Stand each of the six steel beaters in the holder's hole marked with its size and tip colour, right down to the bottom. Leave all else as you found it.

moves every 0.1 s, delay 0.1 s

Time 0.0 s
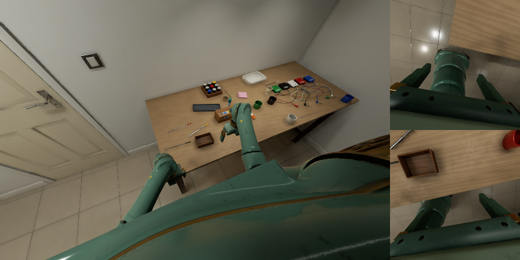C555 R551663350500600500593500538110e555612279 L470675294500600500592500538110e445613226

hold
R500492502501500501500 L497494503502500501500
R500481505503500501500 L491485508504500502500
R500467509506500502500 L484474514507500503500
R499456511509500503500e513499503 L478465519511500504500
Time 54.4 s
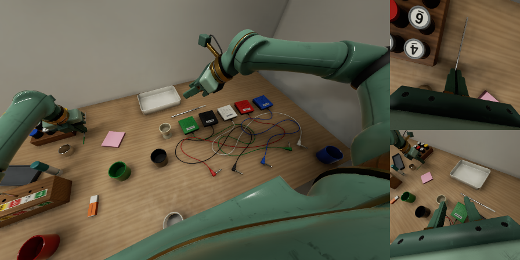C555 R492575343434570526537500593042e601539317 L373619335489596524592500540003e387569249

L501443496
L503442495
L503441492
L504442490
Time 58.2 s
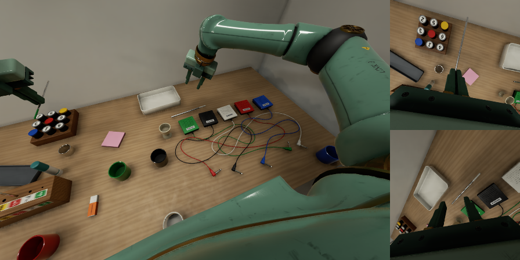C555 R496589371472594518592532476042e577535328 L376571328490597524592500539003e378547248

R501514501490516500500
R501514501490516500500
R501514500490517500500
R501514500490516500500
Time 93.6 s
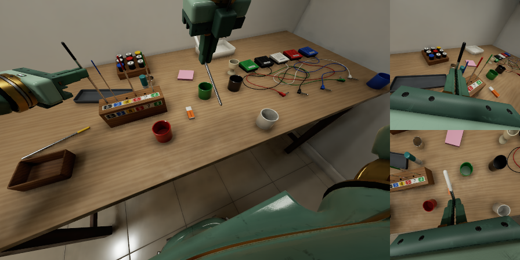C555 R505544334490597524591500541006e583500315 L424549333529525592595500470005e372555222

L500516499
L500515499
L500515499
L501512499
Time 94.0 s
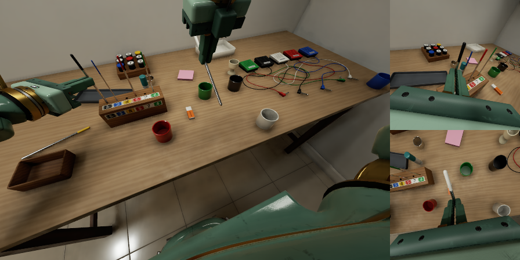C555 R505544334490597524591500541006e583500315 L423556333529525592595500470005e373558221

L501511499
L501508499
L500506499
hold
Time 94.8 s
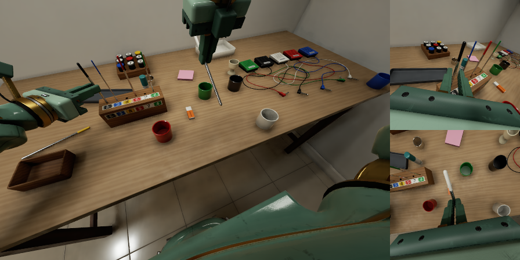C555 R505544334490597524591500541006e583500315 L424561333529525592595500470015e373561220

hold
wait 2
L496497488
L492495477499500501500
L489495473495501504500
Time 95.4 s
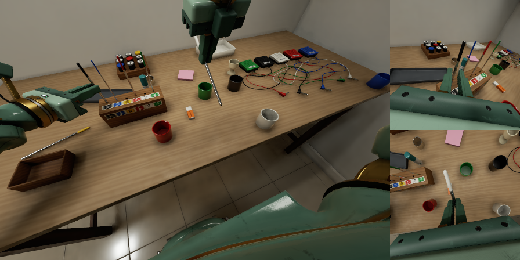C555 R505544334490597524591500541006e583500314 L423560332529525592595500470015e373561218

L487498476490503507503
L487500480486505509500
L487501484484505510504
L487501487483506510500
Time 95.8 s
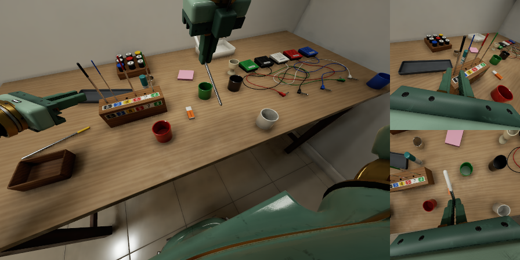C555 R505544334490597524591500541006e583500315 L418560322530538588594504466018e369551210

L487502488483506510505
L485502490484506511500
L484502491484505511504
L483502493484505511500
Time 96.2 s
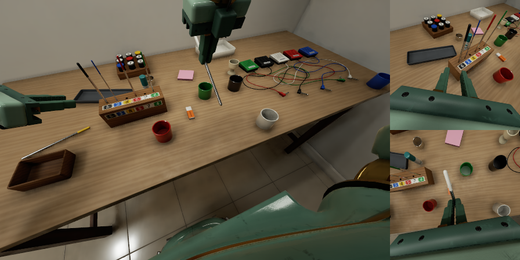C555 R505544334490597524591500541006e583500315 L411561317528564572590509457031e368543213

L482503494484505511505
L482504495484505510500
L482505495484505510505
L482506496484505511500
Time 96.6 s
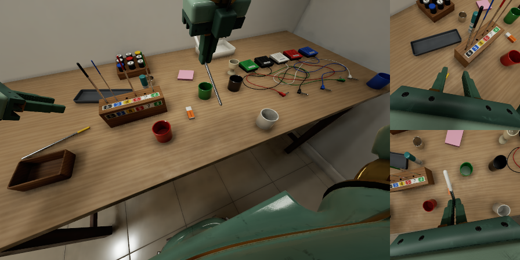C555 R505544334490597524591500541006e583500315 L405562314523580556585511449036e369540218

L483508496484505511500
L485510495484505511500
L485511495485505511500
L486512495485505511500
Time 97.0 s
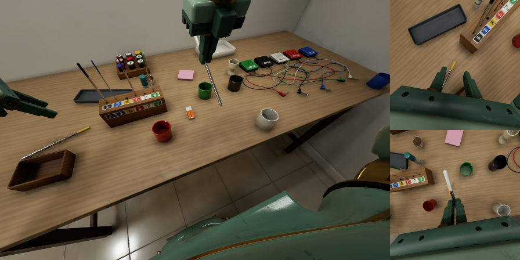C555 R505544334490597524591500541006e583500315 L398566313514593534579510440041e371536227

L488513495484505511500
L490514495484504511500
L490514496485504511500
L491515495485505511500
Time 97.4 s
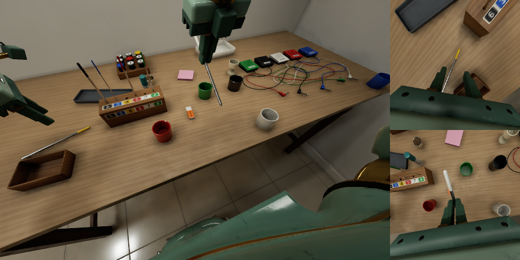C555 R505544334490597524591500541006e583500315 L393571311501599512573508432041e374533236

L492514495485505510500
L494513496486505509500
L495512497488504508500
L496512497492503506500
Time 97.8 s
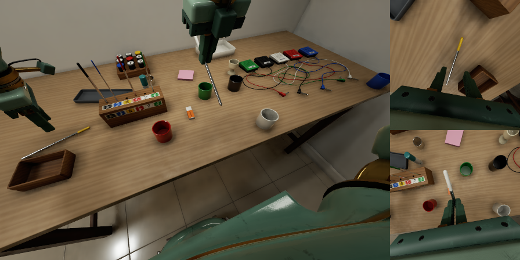C555 R505544334490597524591500541006e583500315 L389578309487599491568502426041e378531244

L497512498495501504500
L498509498
L499504499
hold
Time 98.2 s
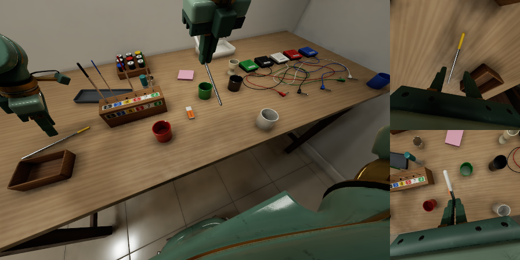C555 R505544334490597524591500541006e583500315 L388582308481597483566500425041e381532248

hold
hold
L502510502500502500492
L502521504
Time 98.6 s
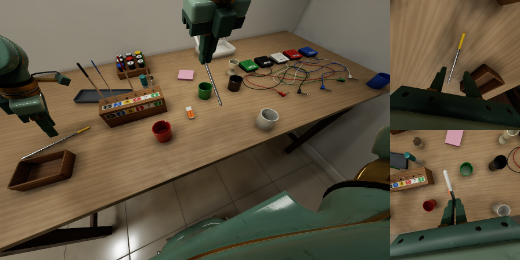C555 R505544334490597524591500541006e583500315 L388583308481597483566500425041e380532247

L502526503500502500500
L501523501500502500500
L501517499
L500512499
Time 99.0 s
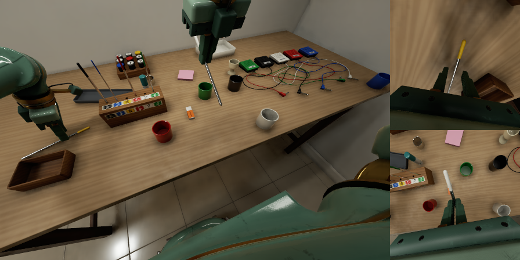C555 R505544334490597524591500541006e583500315 L389594310480597483563499423033e381539249

L500508500
L500505500
hold
hold
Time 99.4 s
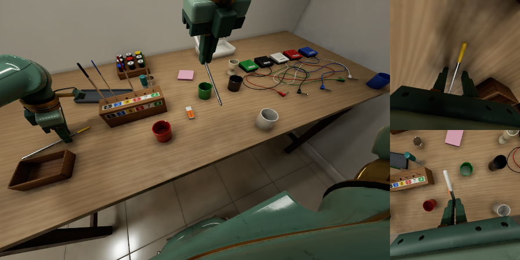C555 R505544334490596524591500541006e583500315 L388596310480597483563500423033e381541249

L500503499500500500468
hold
hold
hold
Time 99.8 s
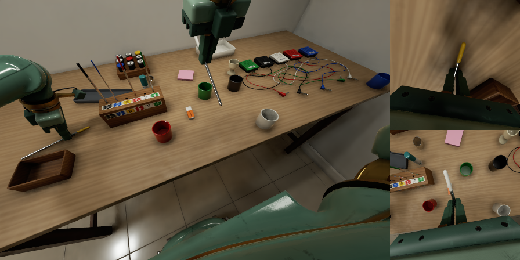C555 R505544334490597524591500541006e583500315 L388596310479597484563501423007e381541249

L501501499
L501491499500500499500
L500478499501500499500
L499462501505498497500
L498452502508496495500
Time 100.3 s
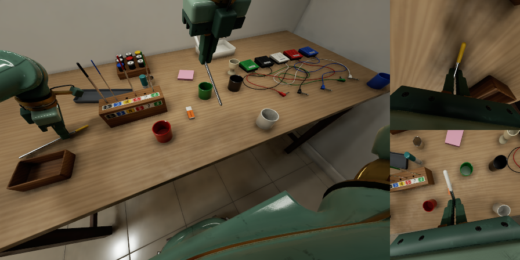C555 R505544334490597524591500541006e583500314 L388590310481597485563501423007e380536247

L500446502511495494500
L503444502512494493500
L511445500514494492500
L519450499515494491500
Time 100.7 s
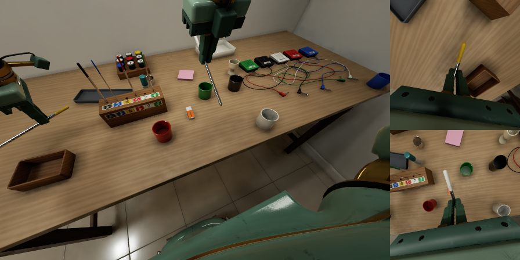C555 R505544334490597524591500541006e583500315 L388571311489599498568506427007e378528242

L528458497516493491500
L534467495515493491500
L537474495515493491500
L537478497516494491500
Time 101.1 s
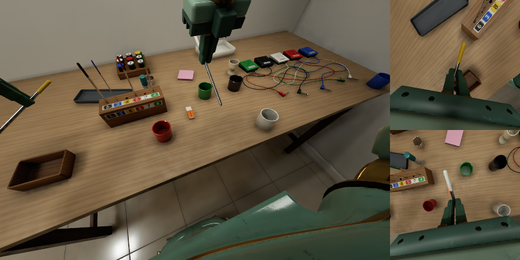C555 R505544334490597524591500541006e583500315 L399553310500598520576513436007e375523235

L536481500516494490500
L535482503516494490500
L533484508516493491500
L532485511516493491500
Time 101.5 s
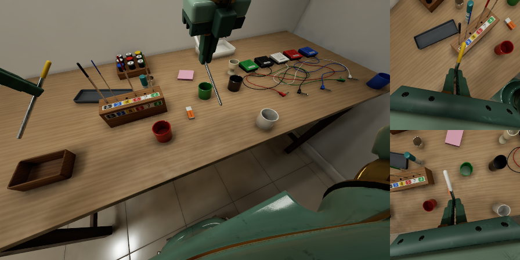C555 R505544334490597524591500541006e583500315 L414545310510590542583516447007e373523230

L530486513516494491500
L528486515516494491500
L527488515516494491500
L527489514517493490500
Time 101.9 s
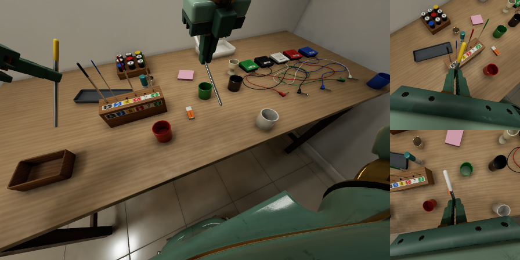C555 R505544334490597524591500541006e583500315 L426539315515577562590515459007e373525231

L527490513517493490500
L526491513516493491500
L525493514516493492500
L524495515517493491500
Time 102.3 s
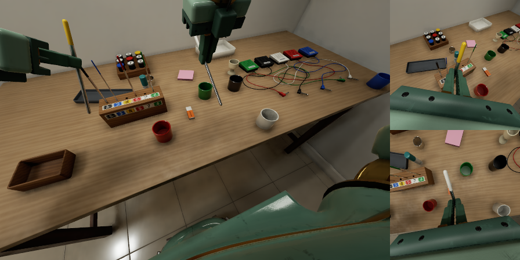C555 R505544334490597524591500541006e583500315 L437535321517559579595511472007e374528235

L518497518516494491500
L510500522516494491500
L496504529514495493500
L485509533512495494500
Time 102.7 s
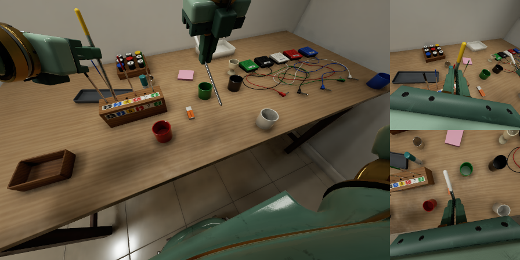C555 R505544334490597524591500541006e583500315 L444534329515537592598504482007e377535242

L485516525e500521499
L491520514503499499500
L496517505
L499511501
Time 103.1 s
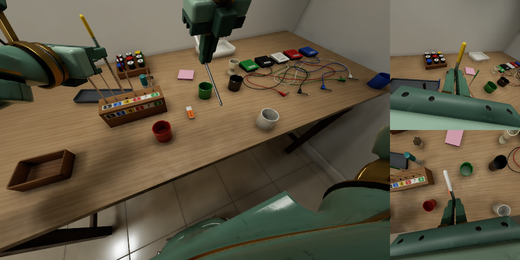C555 R505544334490597524591500541006e583500314 L439539339513526596599500487007e378544242

L500506500
hold
hold
L500500499
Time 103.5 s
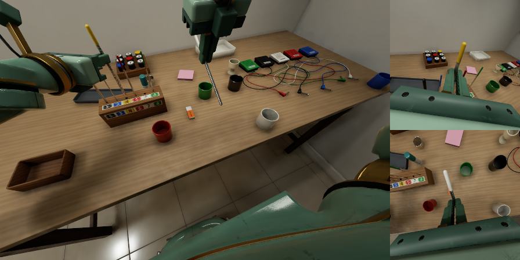C555 R505544334490597524591500541006e583500314 L439542340513526596599500487007e378547242

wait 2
L500500499
L500501499
L500502499
L500503499
